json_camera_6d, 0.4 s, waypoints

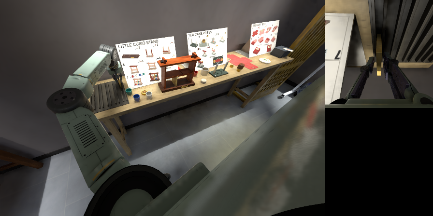R -327 -221 804, -17 30 94, -92 30 -26, 24. Base. Camera 1328, 0 -65 -76
{"arm": {"position": [-0.327, -0.221, 0.804], "rotation": [0.362, 0.906, -0.220, -0.917, 0.304, -0.259], "gripper": 0.024}, "base": [0.000, 0.000, 0.000]}

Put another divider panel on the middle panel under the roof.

{"arm": {"position": [-0.327, -0.221, 0.804], "rotation": [0.362, 0.906, -0.220, -0.917, 0.304, -0.259], "gripper": 0.000}, "base": [0.000, 0.000, 0.000]}
